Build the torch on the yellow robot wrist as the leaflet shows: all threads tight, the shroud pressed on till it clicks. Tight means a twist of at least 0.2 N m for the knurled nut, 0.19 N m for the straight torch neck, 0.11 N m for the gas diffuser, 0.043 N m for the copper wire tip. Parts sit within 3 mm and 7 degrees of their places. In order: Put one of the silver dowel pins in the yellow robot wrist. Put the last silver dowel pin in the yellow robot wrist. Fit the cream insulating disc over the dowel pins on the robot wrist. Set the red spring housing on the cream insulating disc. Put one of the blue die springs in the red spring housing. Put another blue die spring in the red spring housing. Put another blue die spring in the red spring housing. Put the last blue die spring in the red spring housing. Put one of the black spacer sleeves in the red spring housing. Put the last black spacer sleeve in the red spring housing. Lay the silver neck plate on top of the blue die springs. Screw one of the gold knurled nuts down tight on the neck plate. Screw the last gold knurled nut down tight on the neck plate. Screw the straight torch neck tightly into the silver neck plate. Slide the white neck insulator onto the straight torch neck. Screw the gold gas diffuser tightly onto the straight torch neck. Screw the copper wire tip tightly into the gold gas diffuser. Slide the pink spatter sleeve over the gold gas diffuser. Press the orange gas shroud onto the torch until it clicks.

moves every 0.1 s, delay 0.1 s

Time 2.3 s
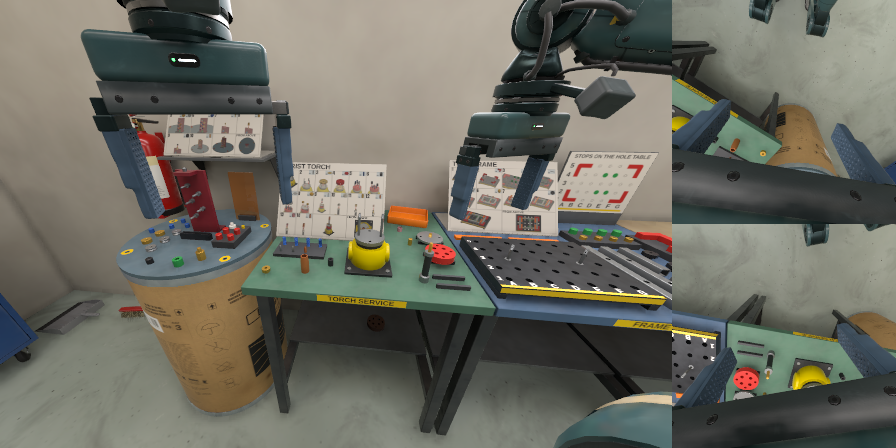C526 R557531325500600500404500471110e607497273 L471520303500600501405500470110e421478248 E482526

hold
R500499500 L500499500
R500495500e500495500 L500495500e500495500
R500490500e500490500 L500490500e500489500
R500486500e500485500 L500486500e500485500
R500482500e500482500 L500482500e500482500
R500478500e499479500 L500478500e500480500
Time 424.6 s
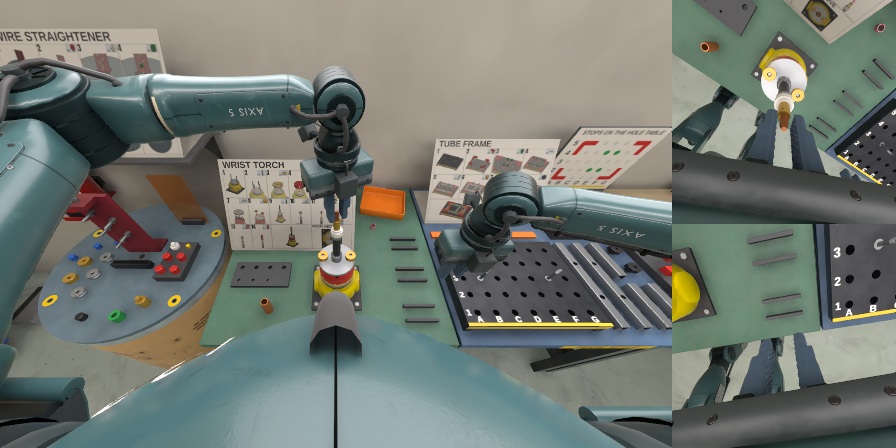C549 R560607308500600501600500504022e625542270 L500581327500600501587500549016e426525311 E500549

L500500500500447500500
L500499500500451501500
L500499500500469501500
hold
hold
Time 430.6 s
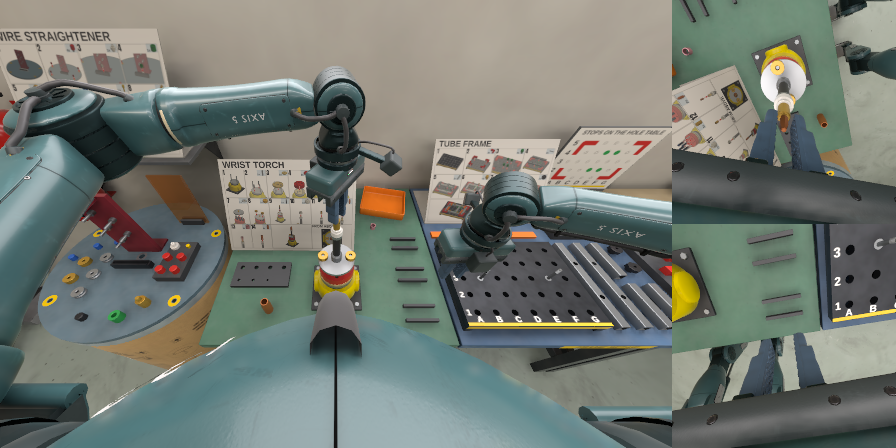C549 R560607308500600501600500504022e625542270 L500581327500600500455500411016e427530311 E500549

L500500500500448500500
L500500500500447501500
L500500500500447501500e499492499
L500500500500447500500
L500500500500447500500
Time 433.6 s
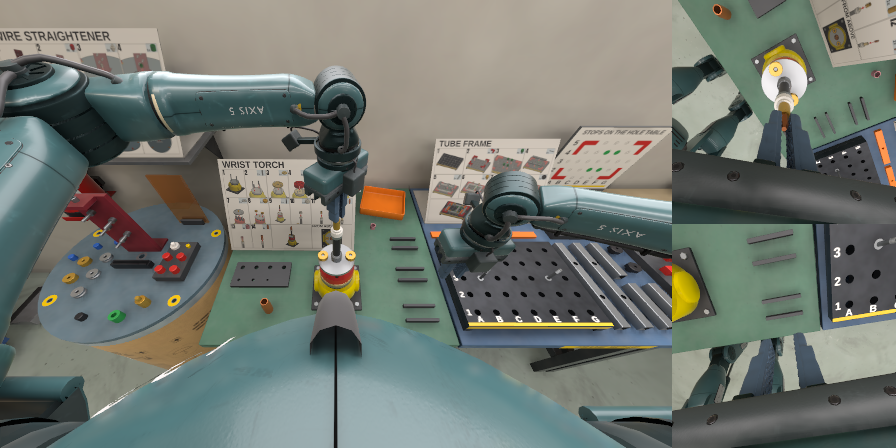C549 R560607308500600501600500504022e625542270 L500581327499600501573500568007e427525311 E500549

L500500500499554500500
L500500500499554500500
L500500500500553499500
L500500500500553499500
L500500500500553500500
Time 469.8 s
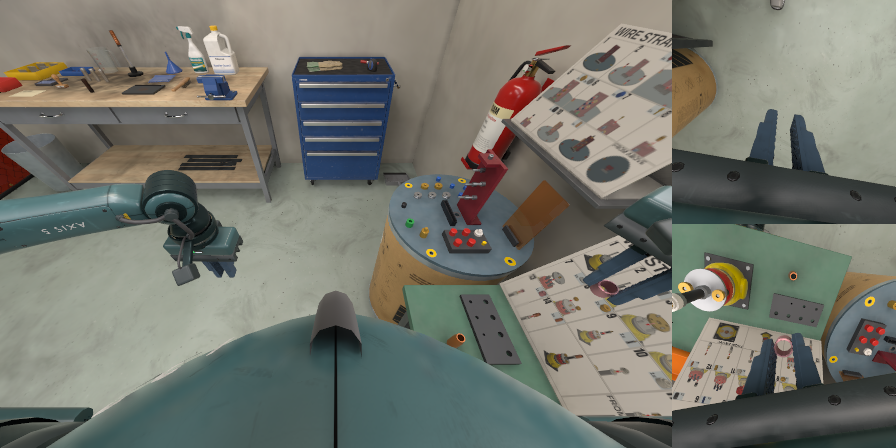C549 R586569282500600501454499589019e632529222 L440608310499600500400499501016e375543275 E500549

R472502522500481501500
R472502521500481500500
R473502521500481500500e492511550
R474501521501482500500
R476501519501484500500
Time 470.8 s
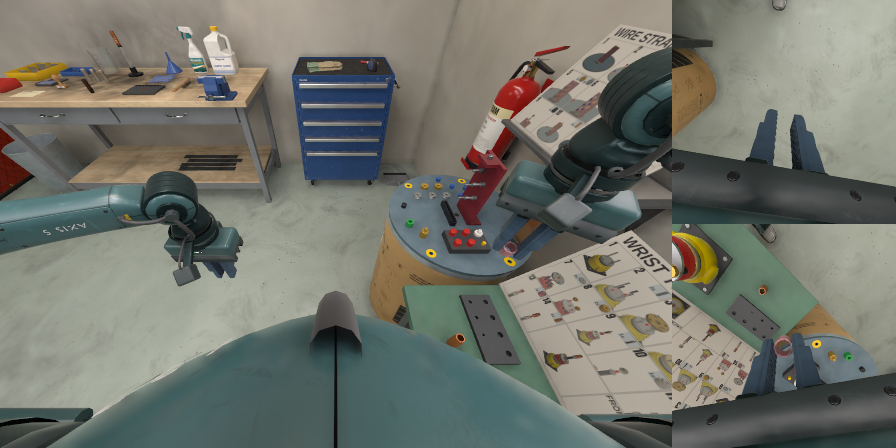C549 R566571299500600501418499557019e628540263 L440608310499600500400499501016e375543275 E500549

B500505500
B500513500
B500521500
B500525500
B500524500
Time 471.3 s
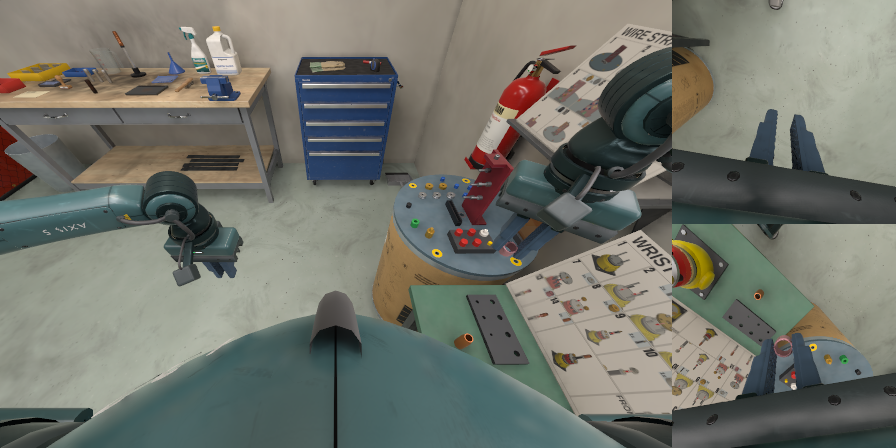C549 R566571299500600501418499557019e629540263 L440608310499600500400499501016e376543274 E500549

R501500500 B500518500
B500510500
B500502496
B501499488
B502499477
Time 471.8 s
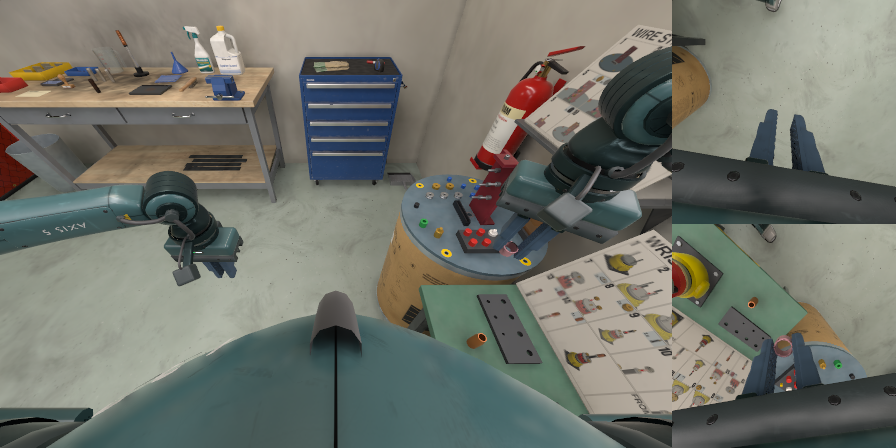C549 R566570299500600501418500557019e628540264 L440608310499600500400499501016e375543274 E500549

B503501466
B503502456
B503502447
B504501439
B505501433
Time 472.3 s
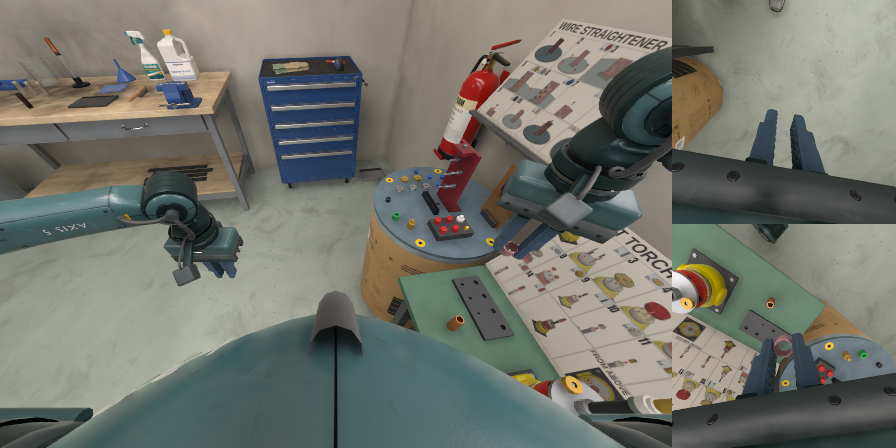C549 R566570299500600501418499557019e627540266 L440608310499600500400499501016e374543271 E500549

B505502428
B505502425
B505502424
B505502425
B505502426
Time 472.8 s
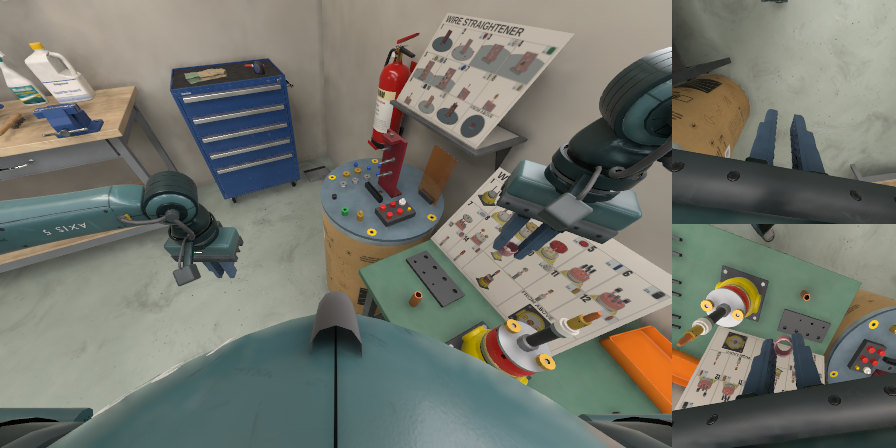C549 R566571299500600501418499557019e627540267 L440608310499600500400499501016e374543271 E500549

B505502430
B505501436
B504501443
B504501450
B503501460
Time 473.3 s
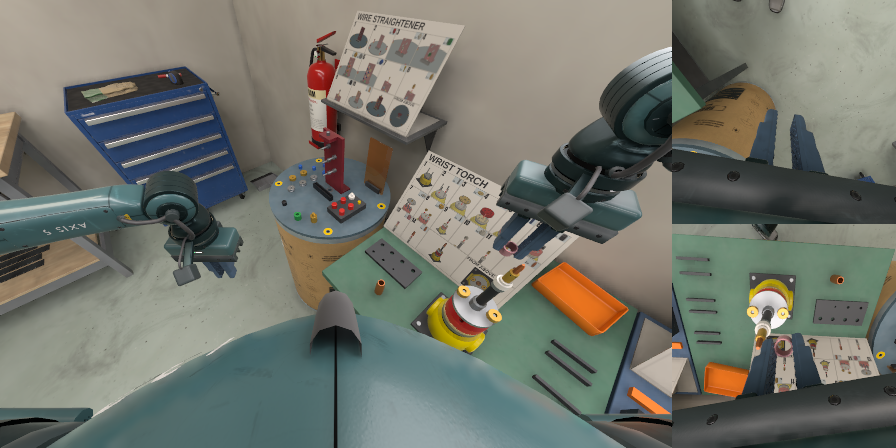C549 R566571299500600501418499557019e627540265 L440608310499600500400499501016e374543272 E500549

B502501471
B501501482
B500500492
B500500493
B501501485
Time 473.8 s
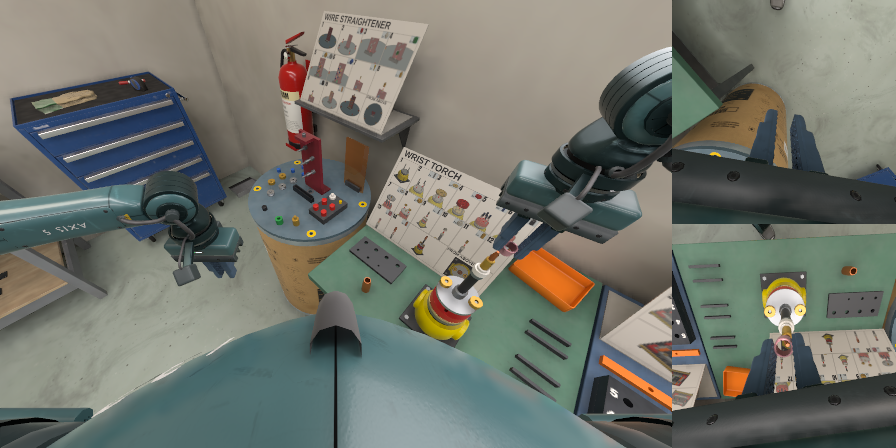C549 R566571299500600501418499557019e628540263 L440608310499600500400499501016e375543274 E500549

B502502473
B502502462
B502503452
B503503443
B504504436
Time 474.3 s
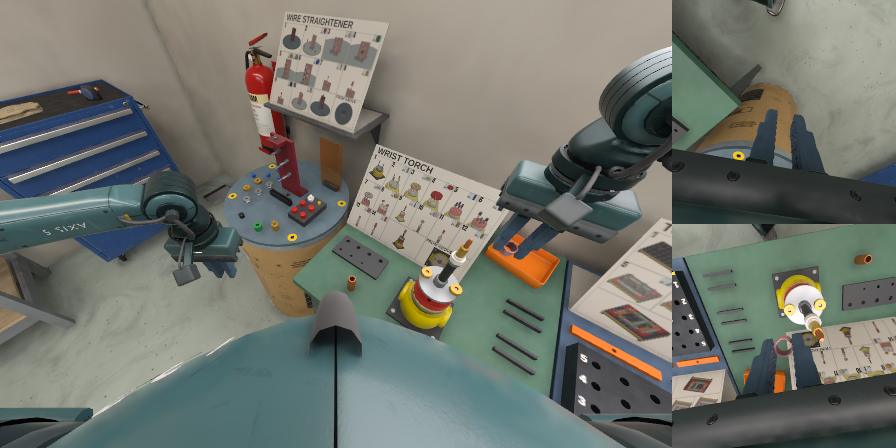C549 R566571299500600501418499557019e627540266 L440608310499600500400499501016e374543272 E500549

B504504430
B504504426
B504504424
B504504424
B504504425
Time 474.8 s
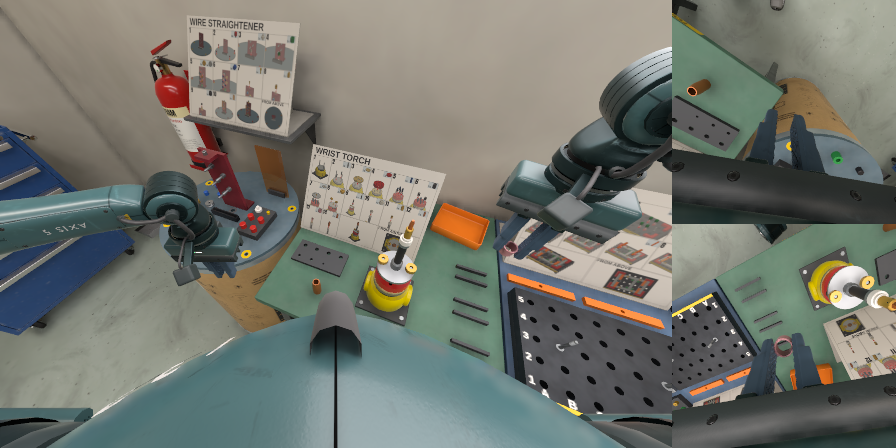C549 R566571299500600501418499557019e627540267 L440608310499600500400499501016e374543271 E500549

B504504427
B503504432
B503504438
B503503446
B502502454
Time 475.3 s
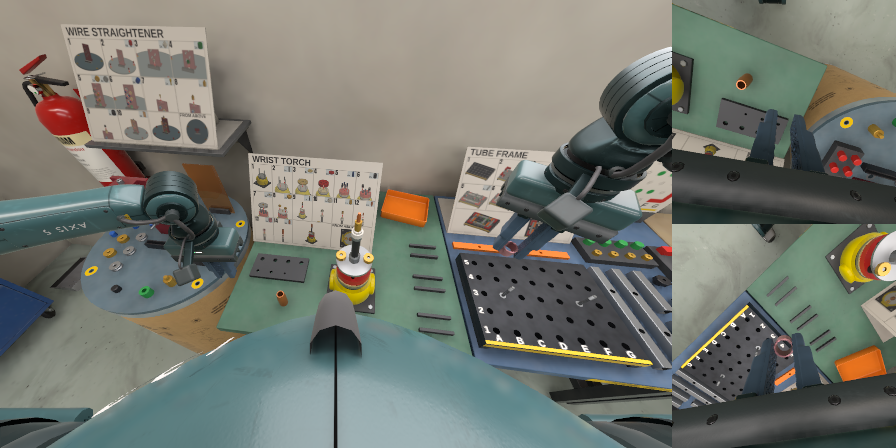C549 R566571299500600501418499557019e627540266 L440608310499600500400499501016e374543272 E500549

B502502464
B501502475
B501501487
hold
hold
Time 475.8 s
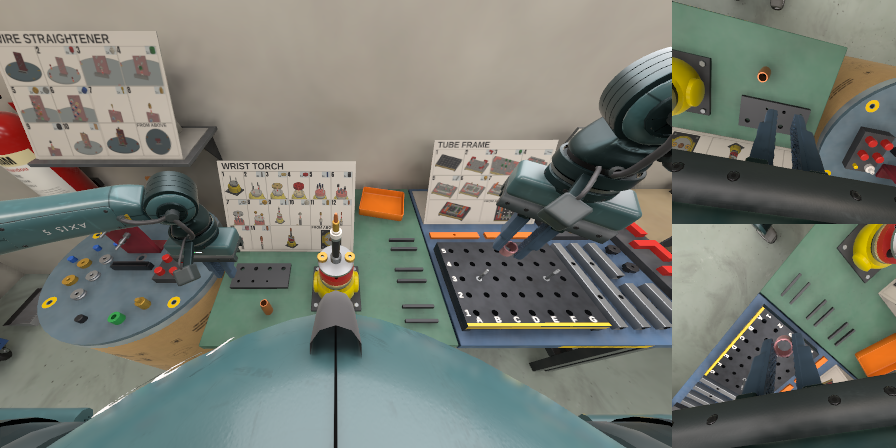C549 R566571299500600501418499557019e628540263 L440608310499600500400499501016e375543274 E500549

hold
hold
R480500507498499501500e489500524
R461501515496499503500e480496542
R454501519496499503500e472493547
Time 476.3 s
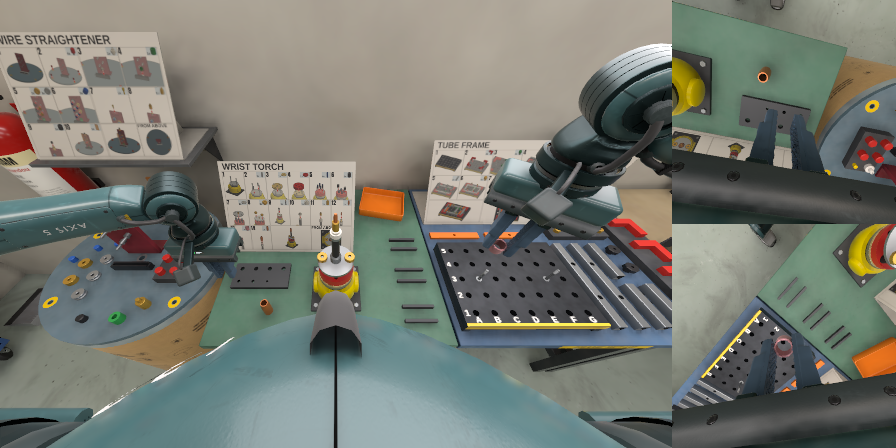C549 R560571301499600499417500556019e626540268 L440608310499600500400499501016e375543275 E500549

R455501518497498503500e472491541
R456501517497498503500e469490538
R455501517496499503500e467495536
R455501518496499503500
R455501518496499503500
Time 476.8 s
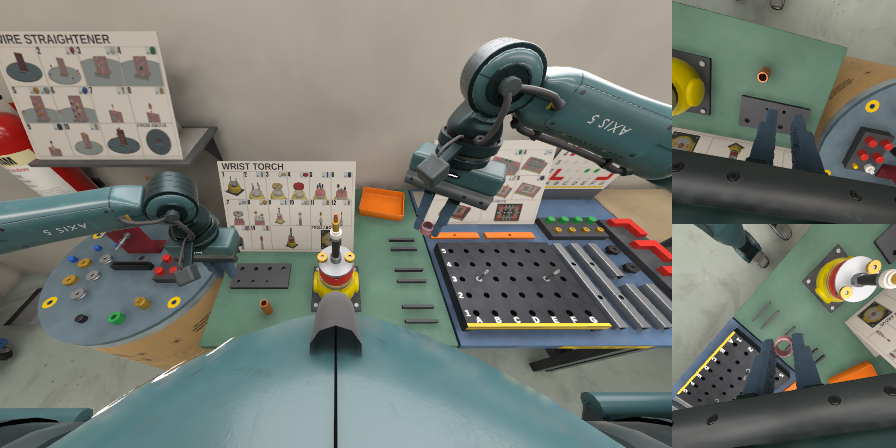C549 R535571311494599491416500554019e609536291 L440608310499600500400499501016e375543275 E500549

R455501517497499503500
R455501517497498503500
R455501518496498504500
R456501517496499503500
R462501515497499503500
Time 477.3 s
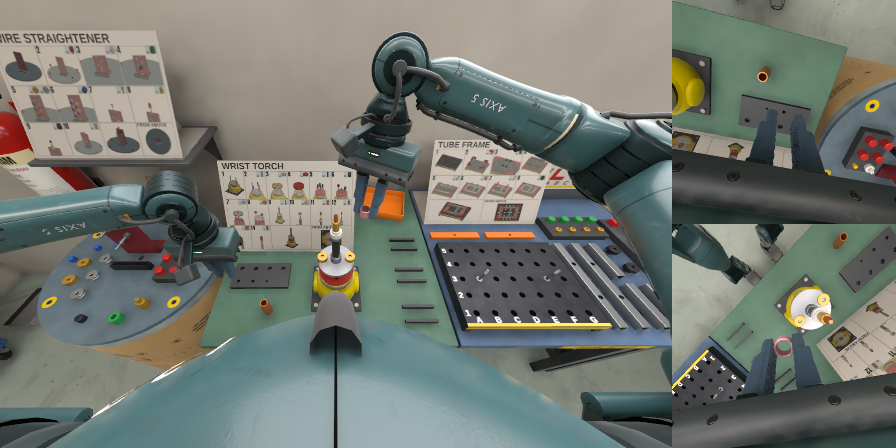C549 R510572321489598482415500552019e587537305 L440608310499600500400499501016e375543274 E500549

R470500512498499503500
R483500507
hold
hold
hold
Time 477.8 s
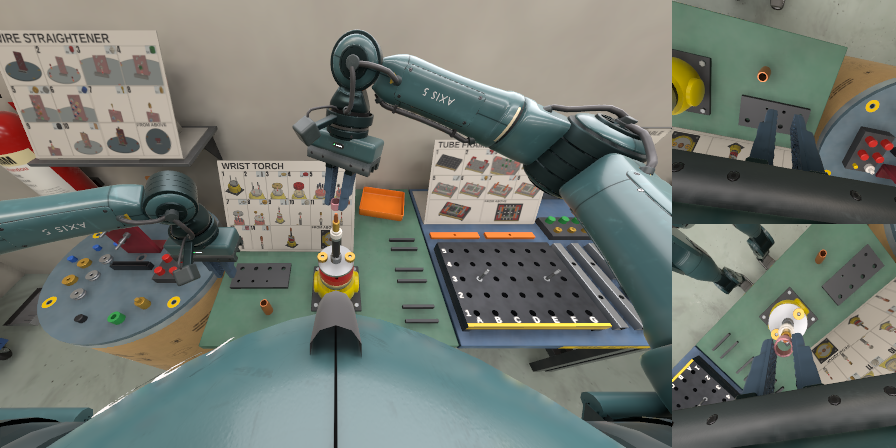C549 R500572325487597480414499551019e575537310 L440608310499600500400499501016e375543274 E500549

R500507501499500500500
R500514501498500499500
R500518500
R500519500
R501514500
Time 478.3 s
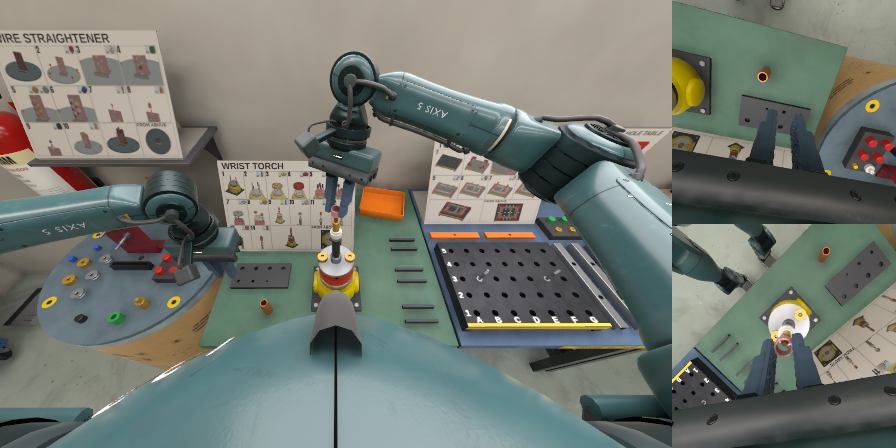C549 R500578325488597478414501551019e575539310 L440608310499600500400499501016e375543274 E500549

R501507500
R500505500
R500505500
R500504500
R500504500
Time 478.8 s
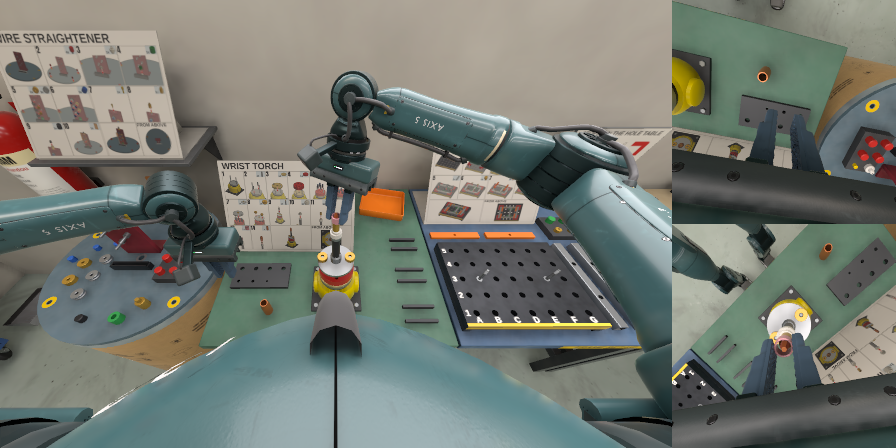C549 R500582325488597478414501551019e575542309 L440608310499600500400499501016e375543274 E500549

R500504500
R501504500
R500503500
R500502500
hold
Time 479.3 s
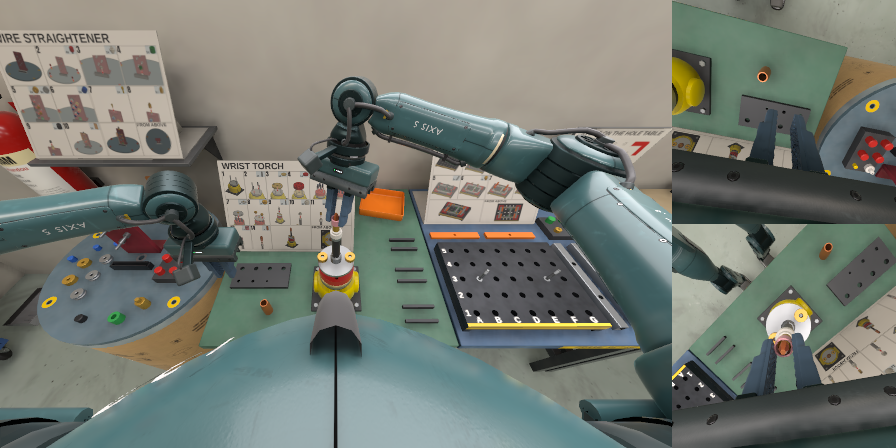C549 R500584325488597478414501551019e575543309 L440608310499600500400499501016e375543274 E500549

hold
R501503500
R501506500
R501507500
R500507500
R501506500
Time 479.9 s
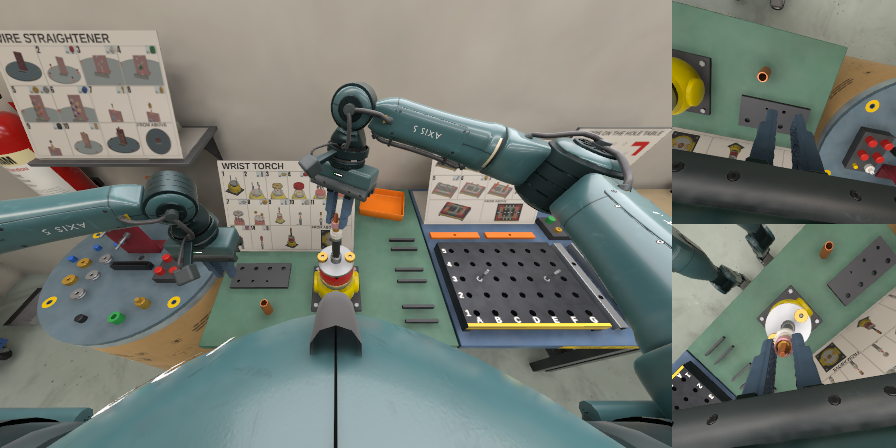C549 R500586325487597478414500551019e576544309 L440608310499600500400499501016e375543274 E500549

R501505500
R501505500
R501504500
hold
hold
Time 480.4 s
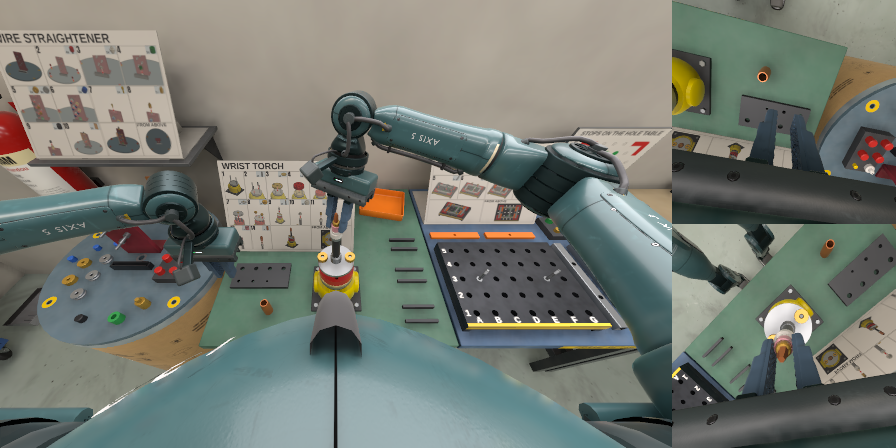C549 R500589325487597478414500551019e576545309 L440608310499600500400499501016e375543274 E500549

R501501500500500500510
R501501500500500500507
hold
R499500500
hold
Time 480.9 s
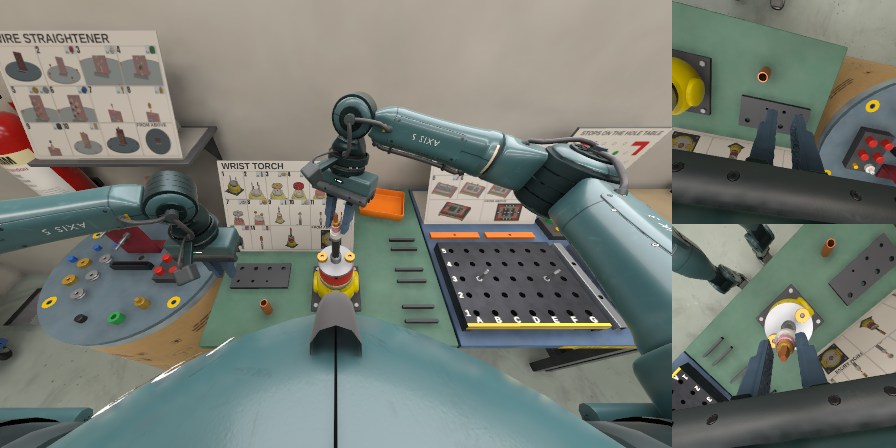C549 R500589325487597478414500551026e576545309 L440608310499600500400499501016e375543274 E500549

hold
hold
R500493500 L507517500500500500528
R500486500 L513535500
R500480500 L515541501
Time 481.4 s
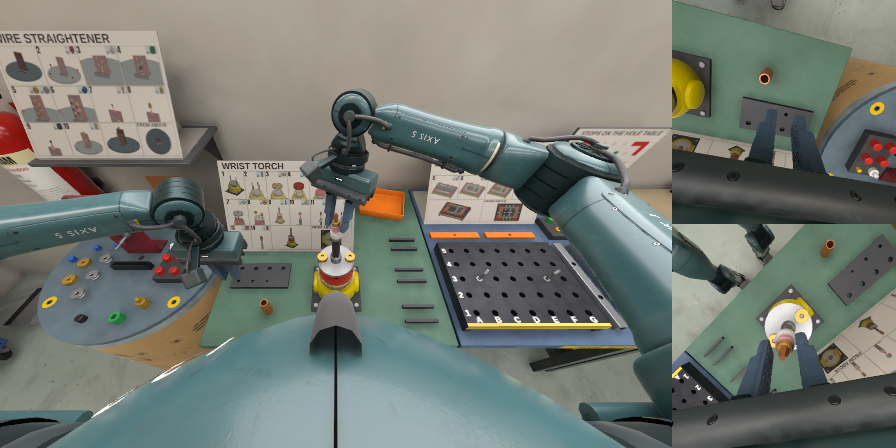C549 R500587325487597478414500551026e576545309 L442613310499600500400499501022e376544276 E500549

R502475499500499500500 L516540501
R513473496502496499500 L516539500500499500500
R526476493503493498500 L514538500
R536495490504491497500 L509534500
R542514487504489498500 L505527500
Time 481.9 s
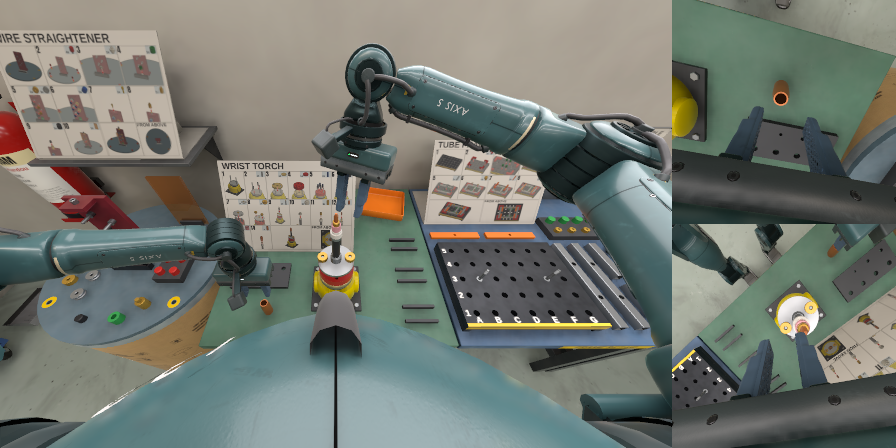C549 R508574323491598481411500545026e580538308 L450635310499600499400499501044e384556283 E500549

R543525487504489498500e539509482 L502516500
R543527488505490498500e538509479
R542528488505490498500e538509476
R541528488505490498500
R542528488505490498500
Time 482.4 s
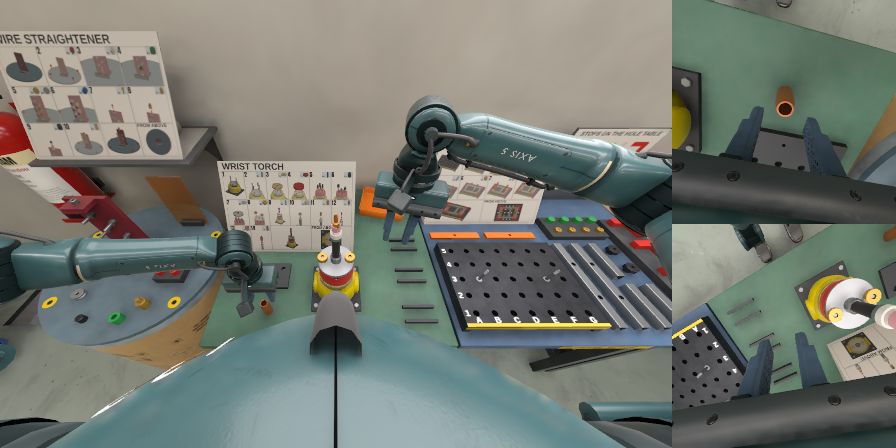C549 R531589316497599489403500526026e601543297 L451641310499600500400499501044e386559284 E500549

R542527488504490499500
R541527488504490499500
R540526488505490499500
R536523490505491499500
R529519492504493499500
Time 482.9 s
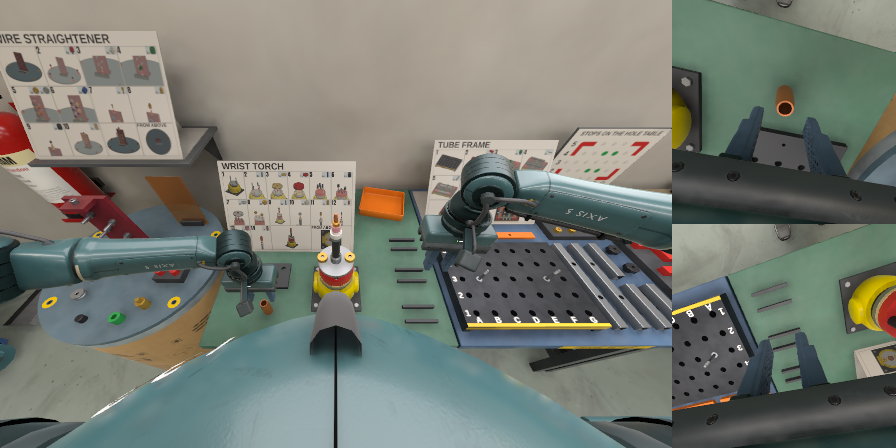C549 R554604309500600498400500507026e619547278 L451641310499600500400499501044e386559284 E500549

R516511495502496499500
hold
R500500501
hold
hold
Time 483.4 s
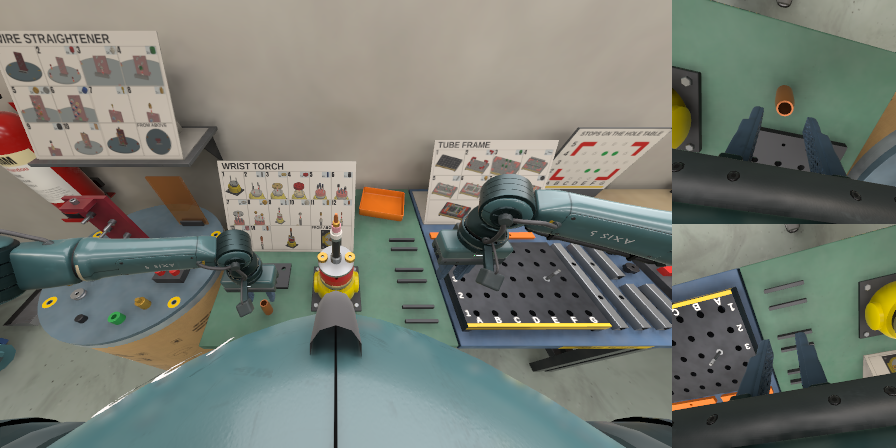C549 R560608307501600501400501501026e624547270 L451641310499600500400499501044e386559284 E500549

hold
L500508498
R500500500 L500516496
L500520496
L500522499
L500523500
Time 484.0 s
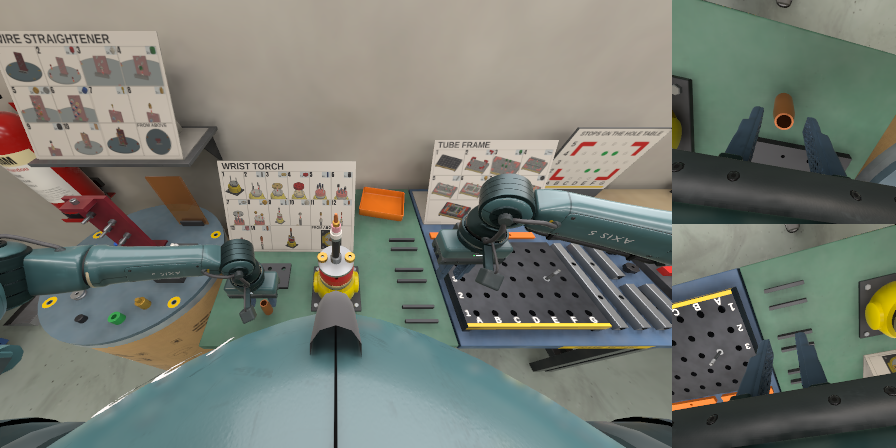C549 R560607307501600501400501501026e624547270 L451648309499600500400499501044e387562284 E500549

L500522500
L500515500
L500508500
hold
hold
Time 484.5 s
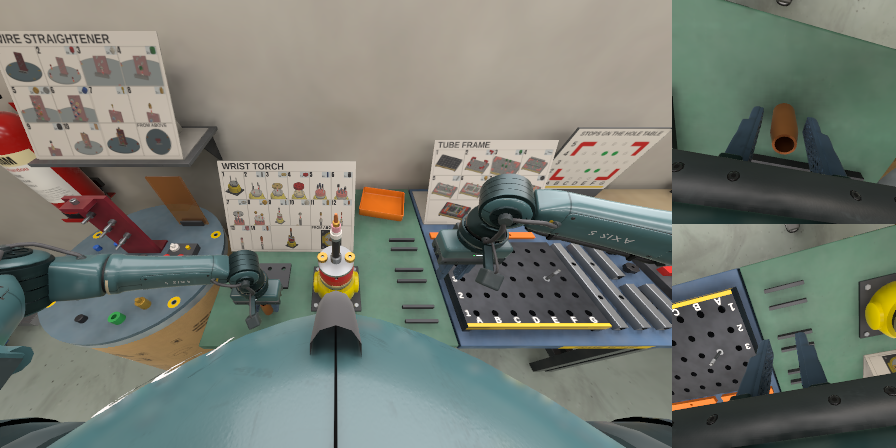C549 R560607307501600501400501501026e624547270 L451657309499600500400499501044e390566284 E500549

hold
L500500500501500500460
L500500500501500500460
L500500500500499500460
L500500500500499500464
hold
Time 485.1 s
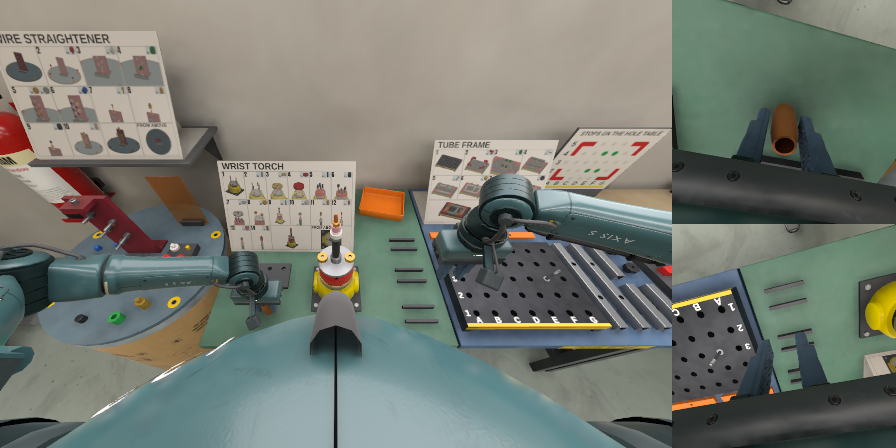C549 R560608307501600501400501501026e624547270 L451657309499600501400499500027e389567284 E500549

hold
hold
hold
L501494500
L502486501
L506478503e499489506
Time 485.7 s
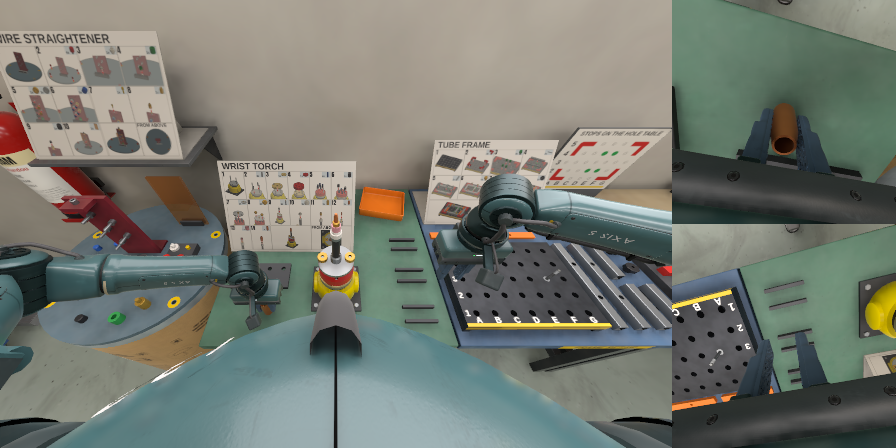C549 R560608307501600501400501501026e624547270 L451655309499600501400499500025e389566284 E500549

L511471504
L517463506499501500500
L522457508
L524454508
L525453508
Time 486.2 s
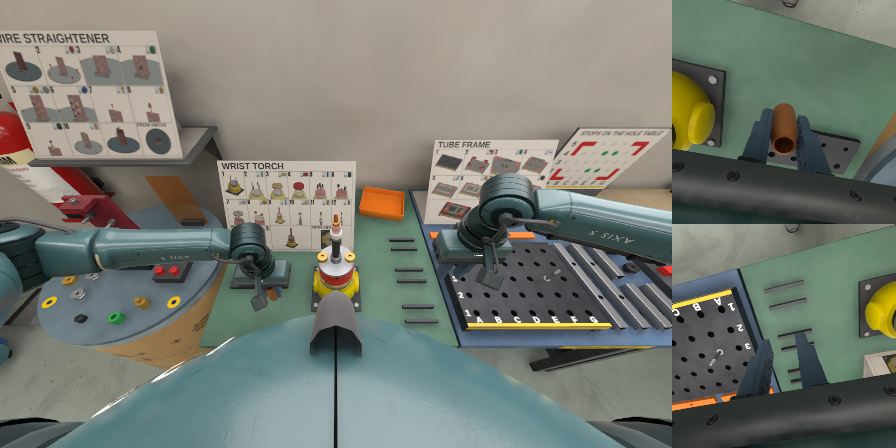C549 R560607307501600501400501501026e624547270 L460635312499600500400499501025e391560289 E500549

L524453509
L524454509
L525454509
L525454509
L524454509
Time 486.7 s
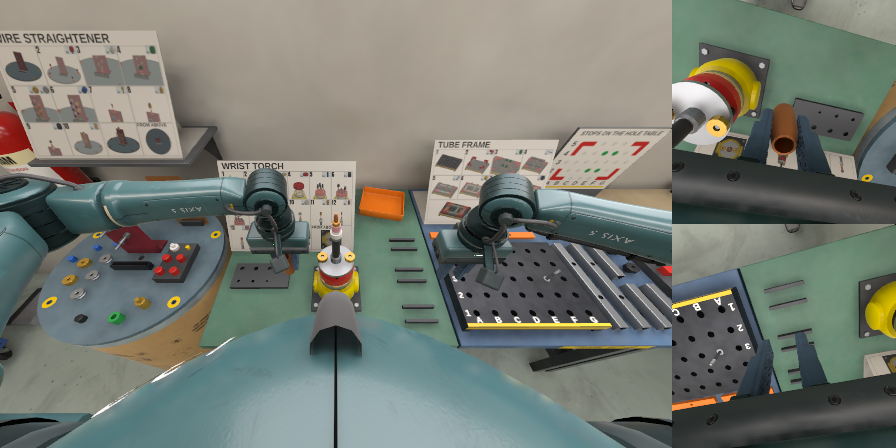C549 R560607307501600501400501501026e624547270 L474609317499600500400499500025e400551299 E500549

L524454509501500500500
L524453509
L524453509
L525454509500501500500
L527457509
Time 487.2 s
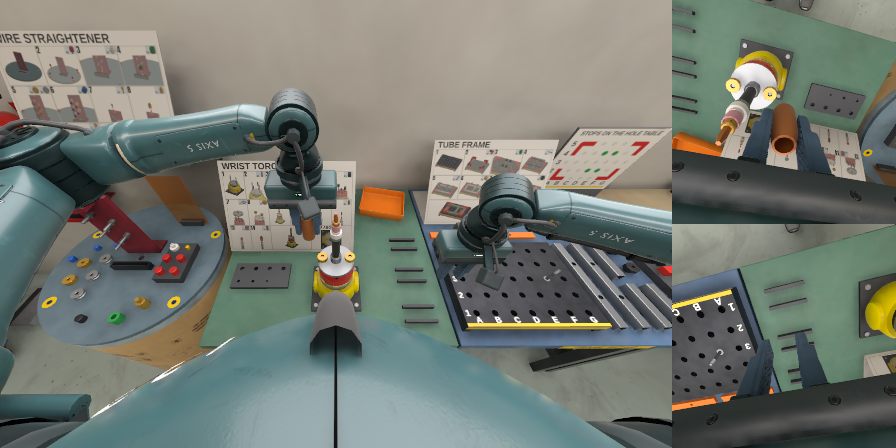C549 R560607307501600501400501501026e624547270 L487583322499600501400499500025e413539307 E500549

L529468510
L529481510
L518492507
hold
hold
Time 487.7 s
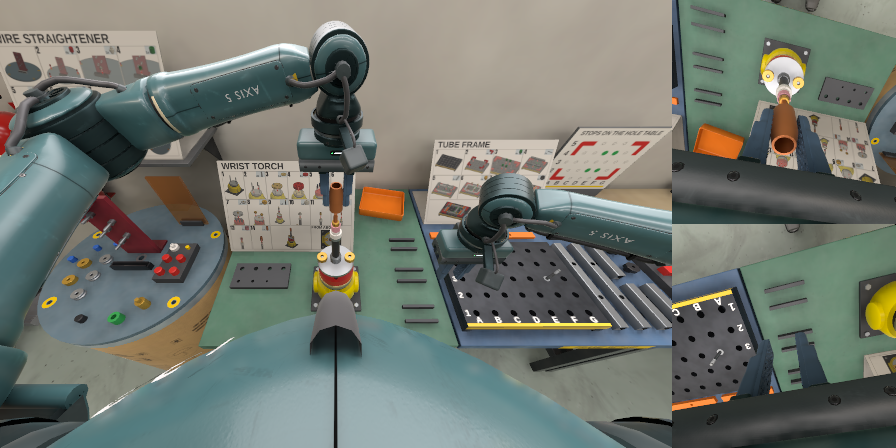C549 R560607307501600501400501501026e624547270 L500571326499600501400499501025e428530311 E500549

hold
L500505499
L500509499
L499513500
L499515500
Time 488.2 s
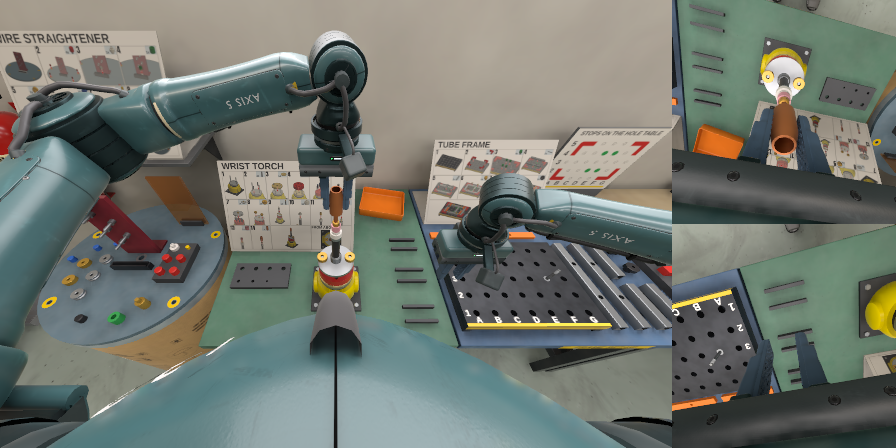C549 R560607307501600501400501501026e624547270 L500573326499600501400499501025e427531311 E500549

L500515500
L501514500
L500511500
L499507500
L500504500500500499500
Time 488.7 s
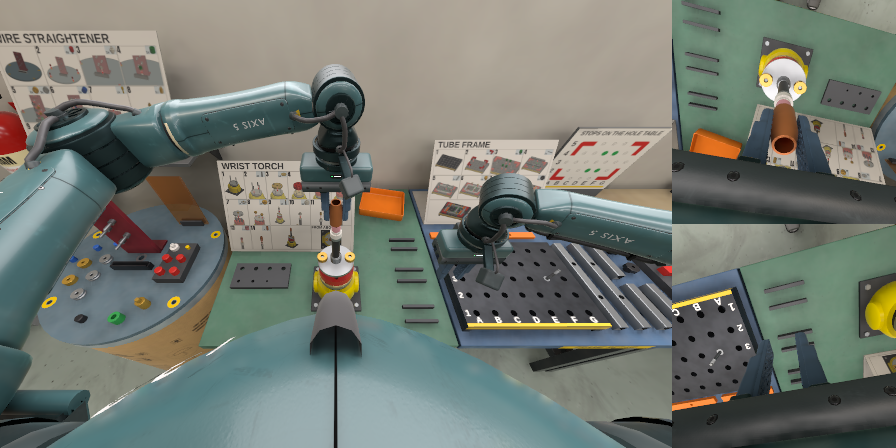C549 R560607307501600501400501501026e624547270 L500581326499600501400499501025e427535311 E500549

L500504500
L500504500
L500504500
L500504500
L500504500
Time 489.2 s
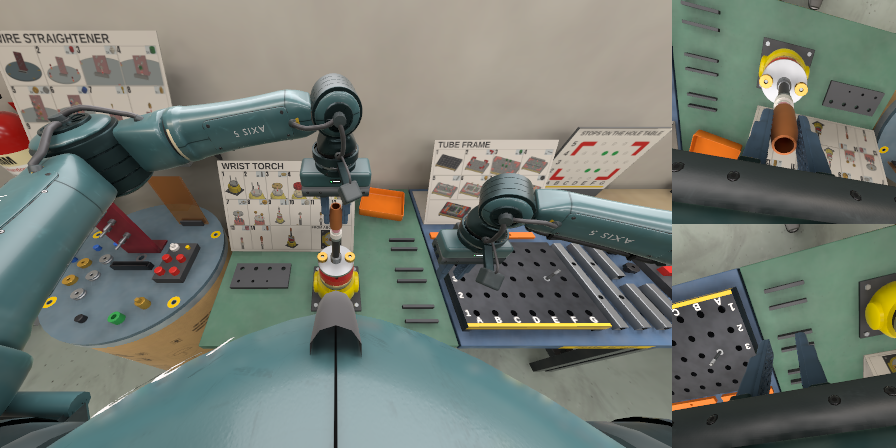C549 R560607307501600501400501501026e624547270 L500583326500600501400500501025e426537311 E500549

L500503500
L500502500
L500501500
hold
hold
L500502500
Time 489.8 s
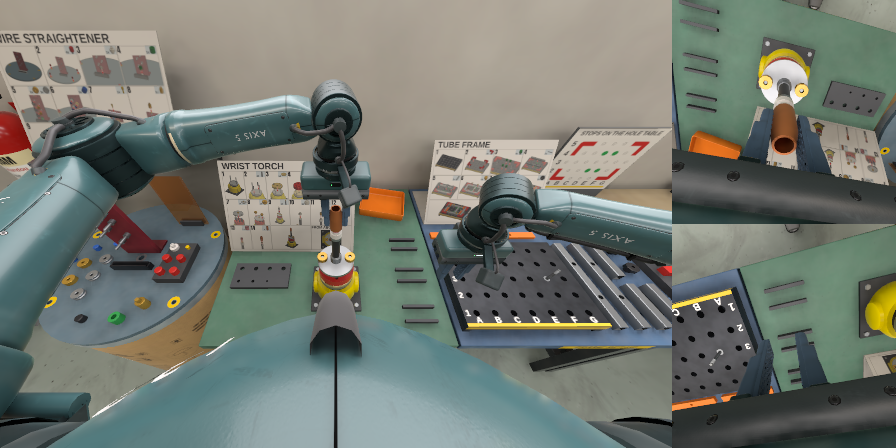C549 R560607307501600501400501501026e624547270 L500585326500600501400500501025e426538311 E500549

L500505500
L500506500
L500505500
L500505500
L500504500
